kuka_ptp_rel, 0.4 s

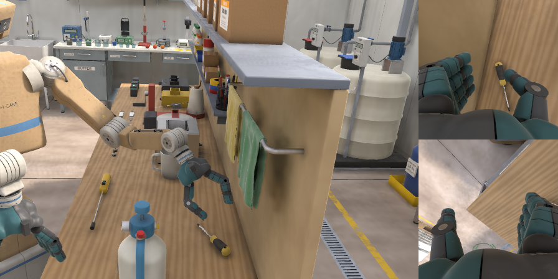R joints 57 16 62 -161 117 100, 662 -242 207, 0 0 -100, 0 100 0, 156, tips 0 -96 181, 43 93 184, 14 93 184, -14 93 184, -43 93 184. L joints 44 24 62 18 -63 52, 817 364 178, 69 5 -72, -45 -75 -48, 74, tips 0 51 180, 43 -48 184, 14 -48 184, -14 -48 184, -43 -48 184. Torso joints 667. Camera 1513 -585 895, -57 73 -38, 77 63 6

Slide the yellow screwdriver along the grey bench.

R: PTP_REL {A1 0.08, A2 0.08, A3 0.16, A4 0.08, A5 0.18, A6 0.05}
L: PTP_REL {A1 0.15, A2 0.02, A3 0.08, A4 -0.02, A5 -0.15, A6 0.06}
L: GRIP(73.8)
SET_torso({t1 -34.9})
